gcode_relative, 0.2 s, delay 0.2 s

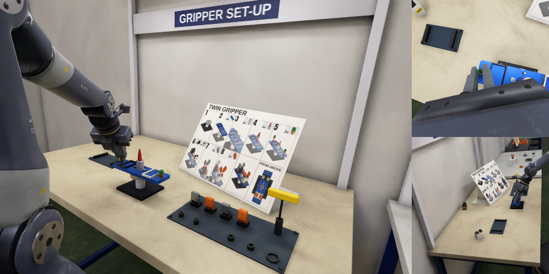R 422 205 104, 48 27 -83, 49 -87 0, 13. Base. Camera -42 -423 373, 82 51 -26, 54 -84 5

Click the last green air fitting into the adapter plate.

G91 G1 X0.1 Y-0.2 Z4.5 A0.0 B0.0 C0.0 S0.0
